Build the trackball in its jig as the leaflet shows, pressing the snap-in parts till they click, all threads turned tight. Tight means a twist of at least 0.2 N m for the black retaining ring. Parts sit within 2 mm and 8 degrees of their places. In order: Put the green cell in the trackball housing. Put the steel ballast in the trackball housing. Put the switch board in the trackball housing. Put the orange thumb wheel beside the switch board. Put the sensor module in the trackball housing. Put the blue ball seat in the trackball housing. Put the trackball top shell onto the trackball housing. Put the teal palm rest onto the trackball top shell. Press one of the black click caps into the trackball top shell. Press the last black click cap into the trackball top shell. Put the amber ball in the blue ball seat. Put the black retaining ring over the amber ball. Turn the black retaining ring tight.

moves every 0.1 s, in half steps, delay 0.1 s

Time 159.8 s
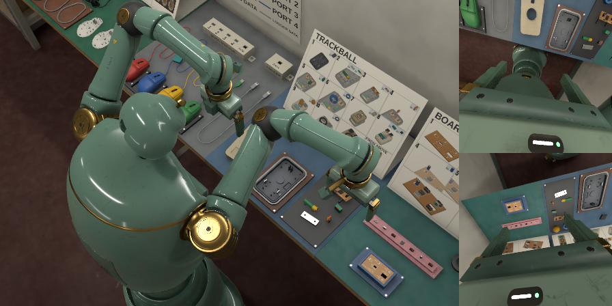C558 R541814402501600500430501571110e493789447 L462811466500600500570500429110e408755513

hold
B502495499
R498500499 B506484495
R503502497 L503500497 B511471491
B515464489
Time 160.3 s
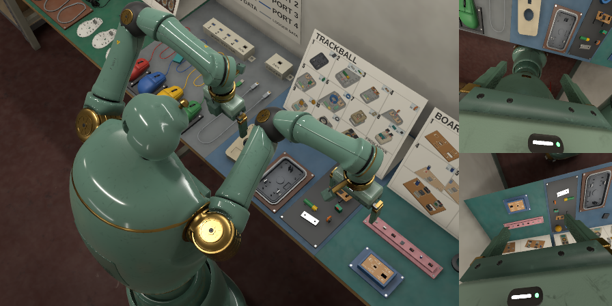C558 R544814399501600500430501572110e496789446 L467811464500600500569500428110e411755512

B515465489
B510474492
B505487496
hold
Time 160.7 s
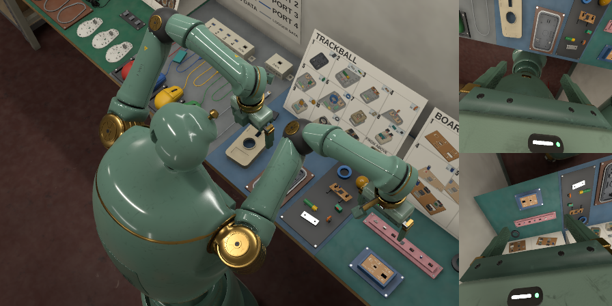C558 R558815389500600500432500574110e511789437 L483811456500600500567500426110e428755505

hold
hold
hold
hold
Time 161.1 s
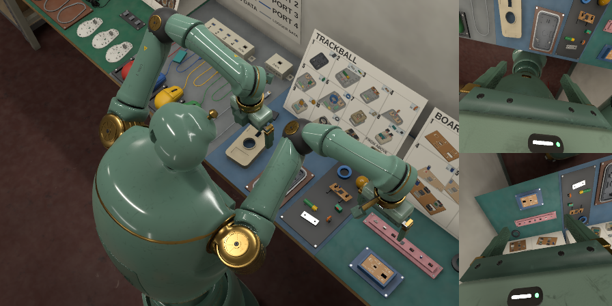C558 R558814389501600500432501574110e512789436 L482811456500600500567500426110e429755505

hold
hold
hold
hold
L495506509
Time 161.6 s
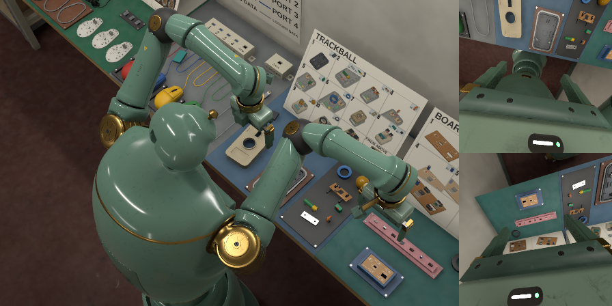C558 R558814389501600500432501574110e512789436 L482811456500600500567500426110e429755505

L489514524
L480528542
L474540559
L470548570
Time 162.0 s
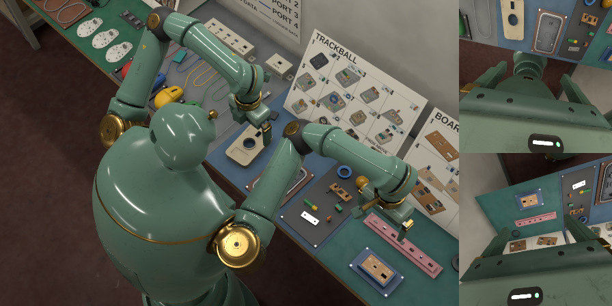C558 R558814389501600500432501574110e512789436 L480814461500600500567500426110e426757509

L467548573
L466550575
L465552577
L465552577
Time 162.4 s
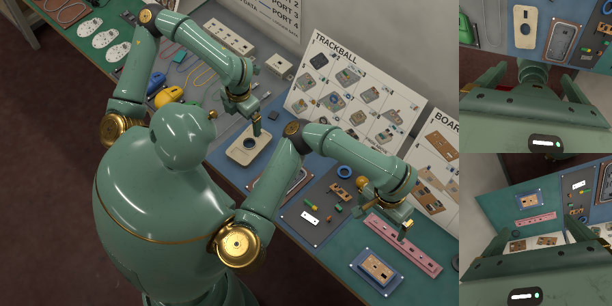C558 R558814389501600500432501574110e512789436 L473825477500600500567500426110e417766522

L467552577
L468550576
L468550576e443558534
L466552575
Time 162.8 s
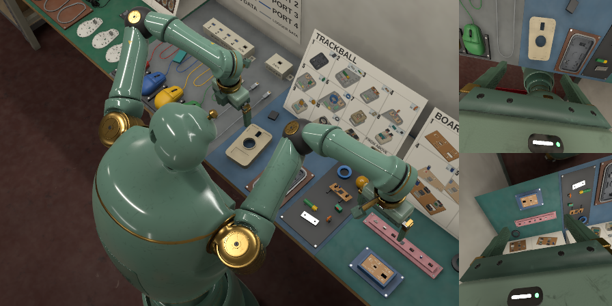C558 R558814389501600500432501574110e512789436 L465837493500600500567500426110e404777531

L466552575
L469548572
L475542563
L481530546
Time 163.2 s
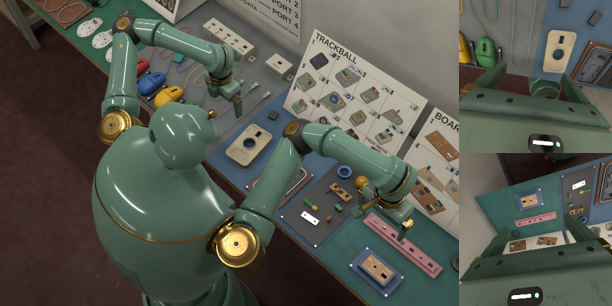C558 R558814389501600500432501574110e512789436 L458848509500600500567500426110e391789536

L487518529501500498500
L493508514
hold
hold
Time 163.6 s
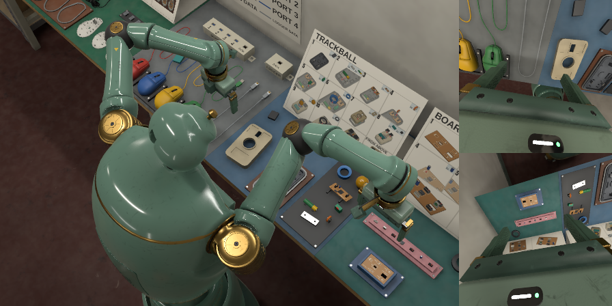C558 R558814389501600500432501574110e512789436 L455853517500600500567500426110e385794536

hold
hold
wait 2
L501498498
hold
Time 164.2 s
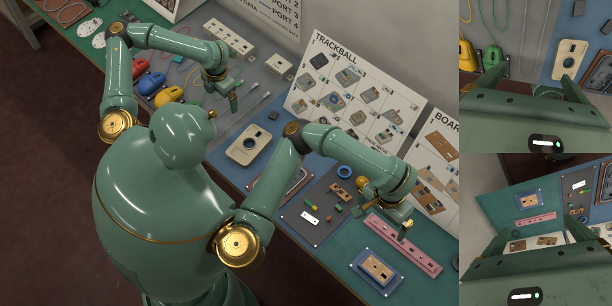C558 R558814389501600500432501574110e512789436 L455853517500600500567500426110e385794536

hold
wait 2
R500498494498500499500
R501494485494500498500
R502492477491500497500
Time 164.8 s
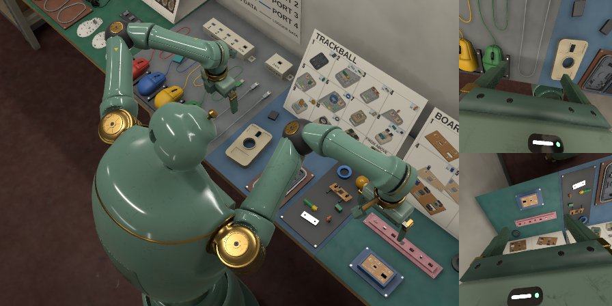C558 R558814389501600499432501574110e512789436 L455853517500600500567500426110e386794536

R504488467486502497500
R504486459482502496500
R503480452479502494500e525526490
R501474445474502495500e531532486
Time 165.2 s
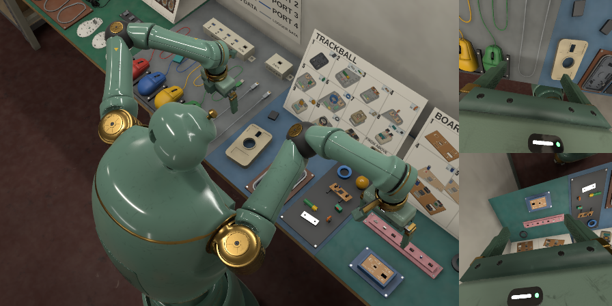C558 R559812382504599490433510574110e515792435 L455853517500600500567500426110e386794536

R501468441468500495500
R498458435462500494500
R494450434456502497500e534544478
R489442438451502499500e535550475
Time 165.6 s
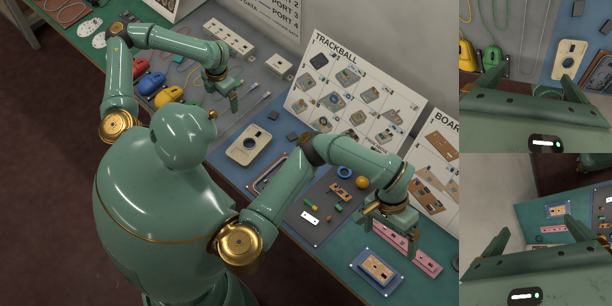C558 R559805369508594467435530569110e521799432 L455853517500600500567500426110e385794536

R485432443447502500500e534556470
R481422453442502502500e533558468
R477412464435502504500e533564463
R476406485430502506500e530568458
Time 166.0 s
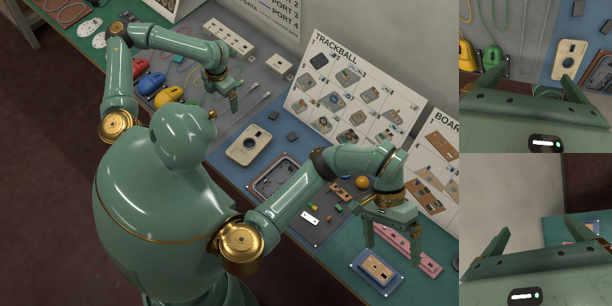C558 R557790357508574434436555554110e528809426 L455853517500600500567500426110e386794536

R474400507424504510500e529572451
R471398532418506514500e525574445
R472404560415508518500e522576440
R475414591412508519500e518576434
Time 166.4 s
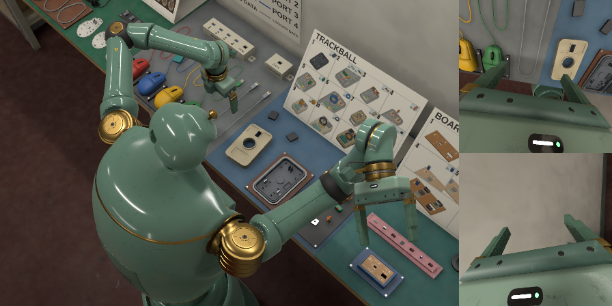C558 R551769359503528404433571519110e534824416 L455853517500600500567500426110e386794536

R480432623407510521500e512576426
R481460651403512522500e506574421
R482494675399514520500e501574415
R485534691397516520500e497568409
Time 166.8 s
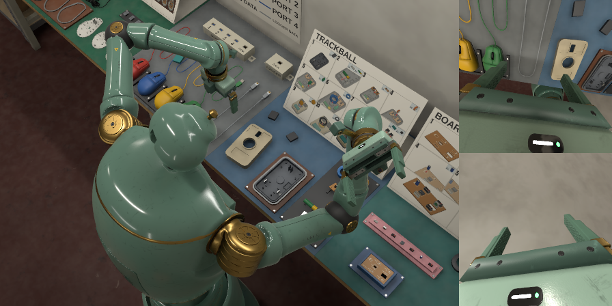C558 R546755384498461408423559477110e537840402 L455853517500600500567500426110e385794536

R484578699395516519500e493560404
R463620698393522507500e491546398
R413626666403532468500e503516405
R372600617428534429500
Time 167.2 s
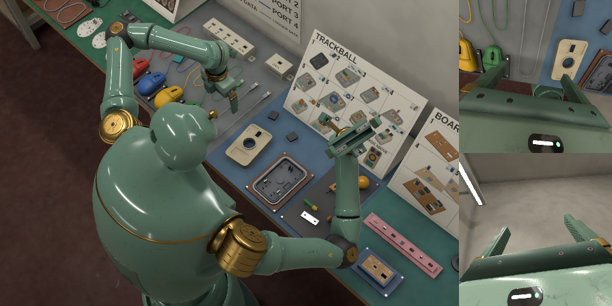C558 R541771426496408462414522455110e536853382 L455853517500600500567500426110e385794536

R367568570455530407500
R383564553471528400500e533448474
R402578547479528401500e530450483
R410592541490526400500e529444490
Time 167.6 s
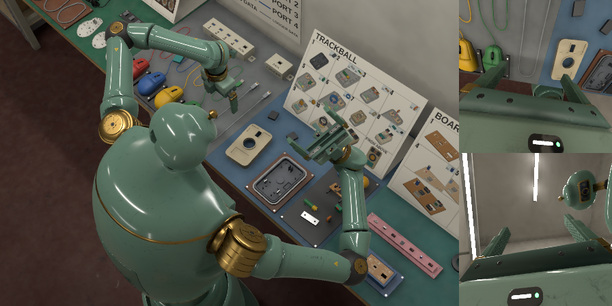C558 R514789445438421505426555461110e541847372 L455853517500600500567500426110e386794536

R409602526506520398500e529436496
R410610507521508397500e528432504
R422618491534494397500e527428512
R446620480541482400500e524426515
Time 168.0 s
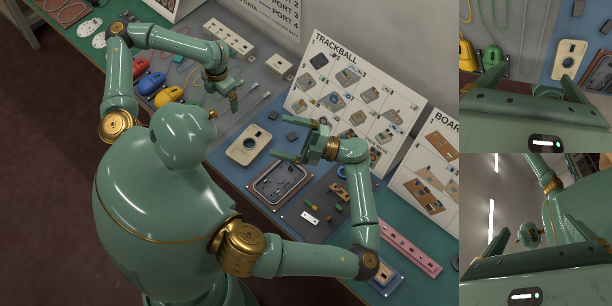C558 R495810451403481515477593472110e546835371 L455853517500600500567500426110e386794536

R474618473542474403500e519424513
R501610473538468408500e514428509
R527598474536466415500e510430508
R545584476531464422500e508436501
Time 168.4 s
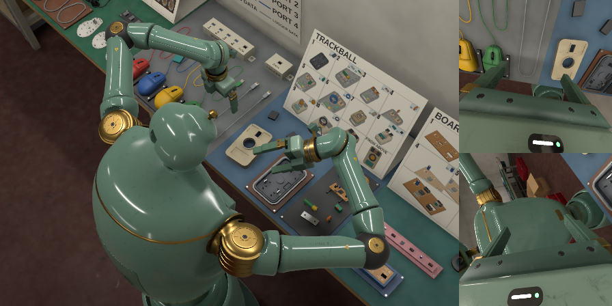C558 R488836446411546503546589504110e550820373 L455853517500600500567500426110e386794536

R558570477526464429500e505440498
R565554481522464436500e503444499
R566540484517466442500e501450498
R567530486516468446500e499454497
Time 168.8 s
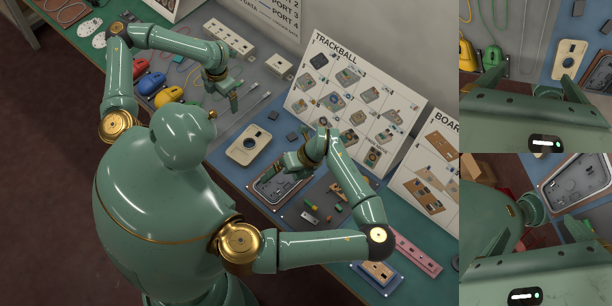C558 R499852441446584498578551537110e551808373 L455853517500600500567500426110e386794536

R564518489511470453500
R557510489508474460500
R550504491506476466500
R543502494505480470500
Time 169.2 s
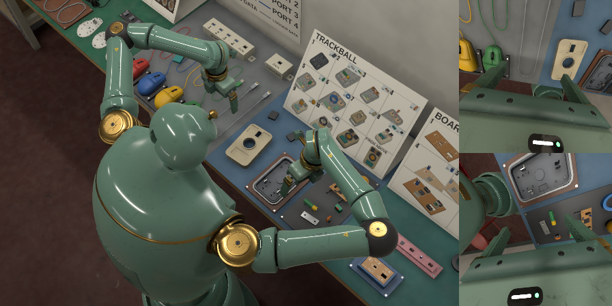C558 R513857439479598498579518559110e551799372 L455853517500600500567500426110e386794536

R534500495503486475500
R525498496502490482500
R516498497500492487500
R507498498
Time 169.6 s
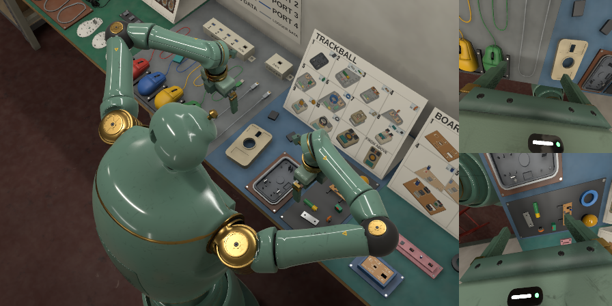C558 R521857438497600500573502568110e551795371 L455853517500600500567500426110e386794536

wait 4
R498498499
hold
R499498497
hold
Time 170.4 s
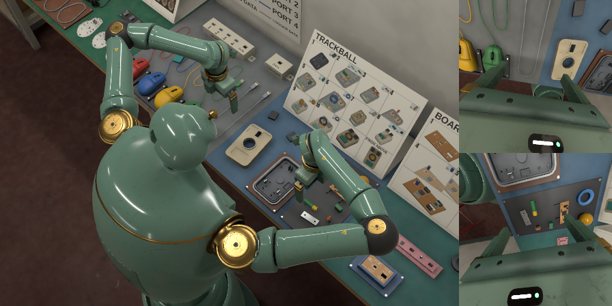C558 R522857437500600500572500569110e551795371 L455853517500600500567500426110e386794536

hold
R500510500500500500460
R500524500500500500460
R498544499500500500460
R498560499502500501460
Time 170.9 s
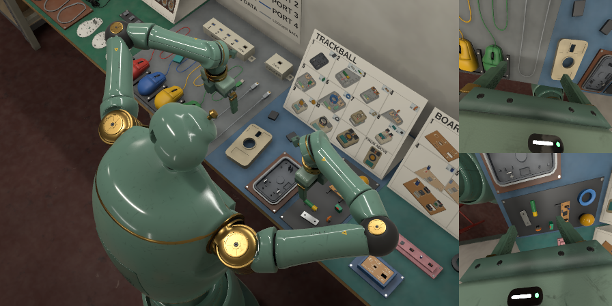C558 R522860437500600500572500569070e551796371 L455853517500600500567500426110e386794536

R500568500502500501471
R500566500
R500550500
R498532499
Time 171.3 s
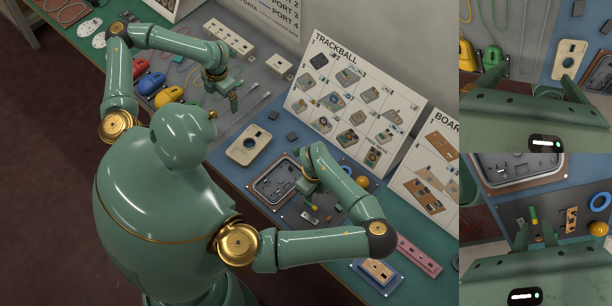C558 R522874437499600500572500569026e551803373 L455853517500600500567500426110e386794536

R498514499
hold
hold
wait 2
R496510499
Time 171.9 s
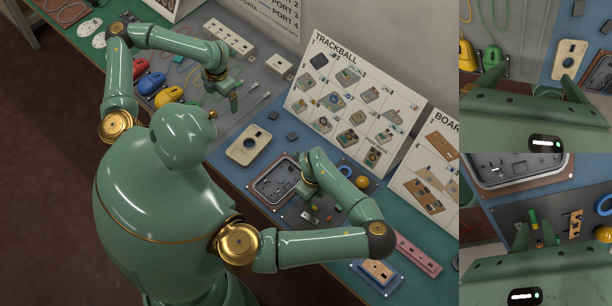C558 R522878437500600500572500569026e551806373 L455853517500600500567500426110e386794536

R494520498498502499500
R495526496498504499500
R496526499
R496524499
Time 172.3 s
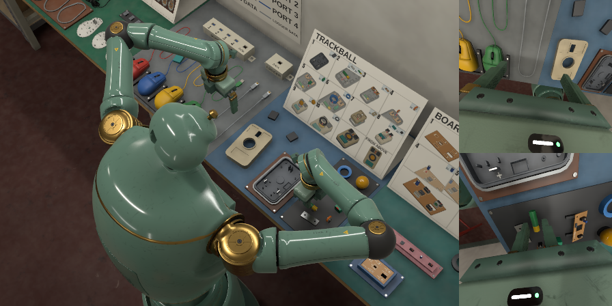C558 R522882437500600499573500568026e551808374 L455853517500600500567500426110e386794536

R498516499
R500508500
hold
hold
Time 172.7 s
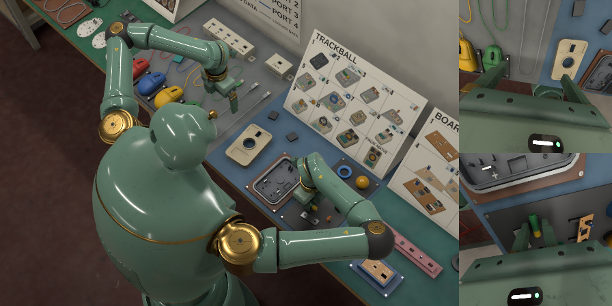C558 R521886437500600499573500568026e551810375 L455853517500600500567500426110e386794536

hold
R499500497500500500474
hold
hold
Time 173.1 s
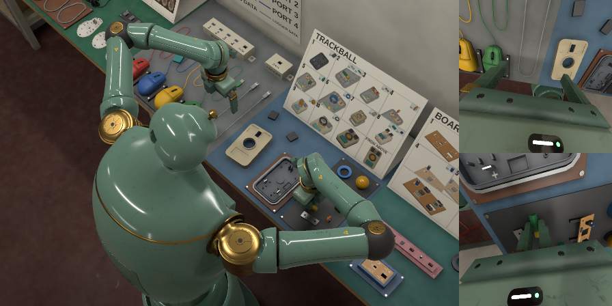C558 R521886437500600499573500568013e551810374 L455853517500600500567500426110e386794536

R500498500
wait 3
R500494500
R500486500
R498474499e501478498
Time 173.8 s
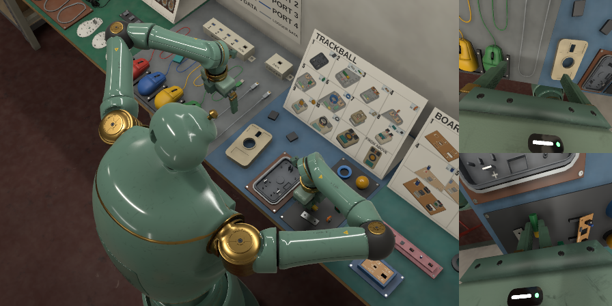C558 R521885437500600499573500568013e551810374 L455853517500600500567500426110e386794536

R496460499
R490454505
R479456511
R457466525
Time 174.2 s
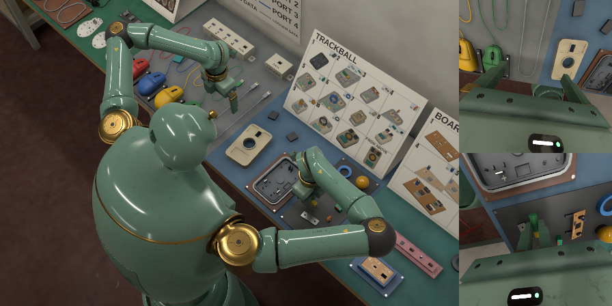C558 R520877438500600500573500568013e551805374 L455853517500600500567500426110e386794536

R437480537
R423492546
R418498549
R422504544
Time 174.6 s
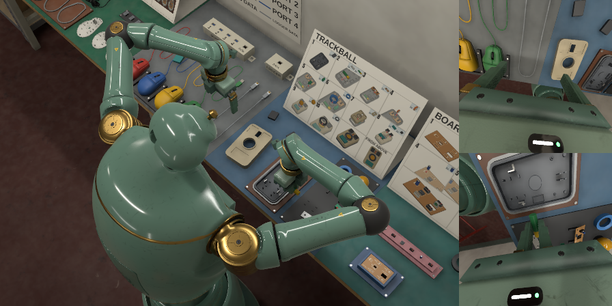C558 R506873446500600499573500568013e549804388 L455853517500600500567500426110e386794536

R433512537
R454520526
R475526516
R489522507
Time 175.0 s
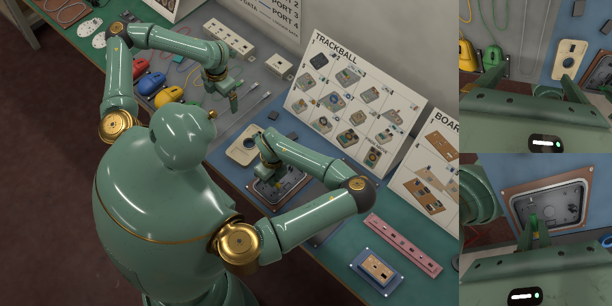C558 R493877453501600499573500568013e544807403 L455853517500600500567500426110e386794536

R497516501
R501508498
hold
hold
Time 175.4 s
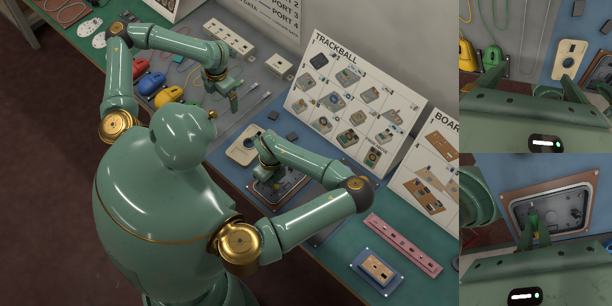C558 R493880453500600499573500568013e544809404 L455853517500600500567500426110e386794536

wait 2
R498500499
R496500499
R494504498
R496508499
R498516499499500502500
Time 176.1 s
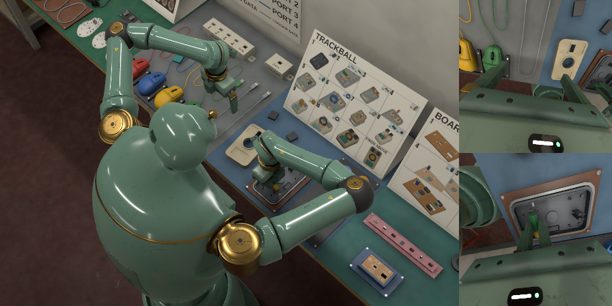C558 R492880453500600499573500568013e543810405 L455853517500600500567500426110e386794536

R498520499
R498518499
R500512500
hold
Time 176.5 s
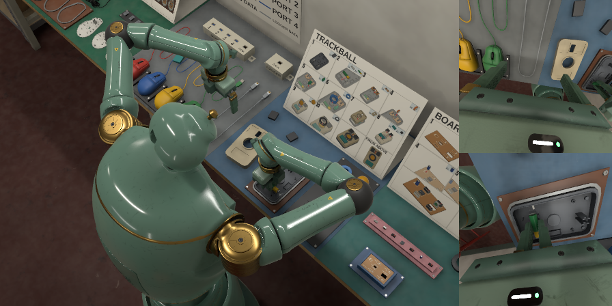C558 R492884453500600499573501568013e543812405 L455853517500600500567500426110e386794536

hold
hold
R499512497
R499518497
